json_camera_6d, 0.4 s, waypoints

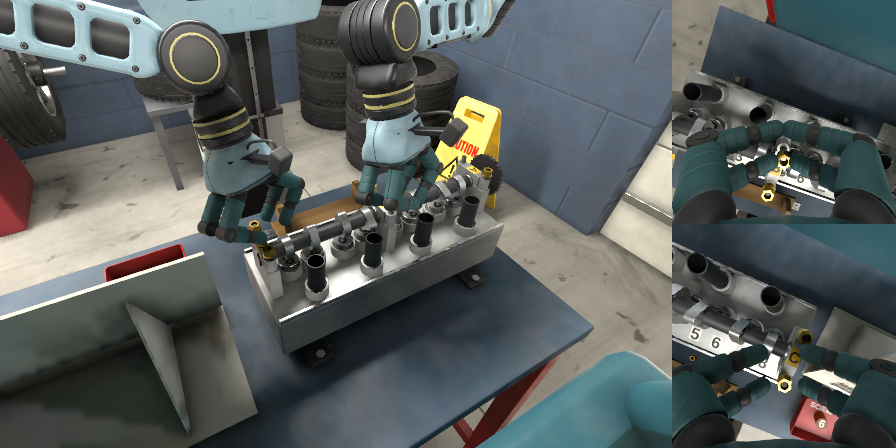R -89 16 484, 24 83 50, -61 53 -59, 26, tips 19 -21 109, 19 21 109, -19 21 109, -19 -21 109. L 95 -20 505, 22 84 49, -66 50 -56, 0, tips 19 6 109, 19 -7 109, -19 -13 109, -19 13 109. Base. Camera 509, 0 -75 -66
{"right": {"position": [-0.089, 0.016, 0.484], "rotation": [0.757, 0.166, -0.632, -0.609, 0.528, -0.592], "gripper": 0.026, "thumb": [0.019, -0.021, 0.109], "index": [0.019, 0.021, 0.109], "middle": [-0.019, 0.021, 0.109], "ring": [-0.019, -0.021, 0.109]}, "left": {"position": [0.095, -0.020, 0.505], "rotation": [0.714, 0.206, -0.669, -0.665, 0.500, -0.555], "gripper": 0.000, "thumb": [0.019, 0.006, 0.109], "index": [0.019, -0.007, 0.109], "middle": [-0.019, -0.013, 0.109], "ring": [-0.019, 0.013, 0.109]}, "base": [0.000, 0.000, 0.000]}

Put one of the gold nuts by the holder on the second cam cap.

{"right": {"position": [-0.089, 0.016, 0.484], "rotation": [0.758, 0.166, -0.631, -0.609, 0.528, -0.592], "gripper": 0.026, "thumb": [0.019, -0.021, 0.109], "index": [0.019, 0.021, 0.109], "middle": [-0.019, 0.021, 0.109], "ring": [-0.019, -0.021, 0.109]}, "left": {"position": [0.096, -0.017, 0.506], "rotation": [0.714, 0.203, -0.670, -0.665, 0.498, -0.557], "gripper": 0.000, "thumb": [0.019, 0.005, 0.108], "index": [0.019, -0.005, 0.107], "middle": [-0.019, -0.010, 0.108], "ring": [-0.019, 0.010, 0.108]}, "base": [0.000, 0.000, 0.000]}
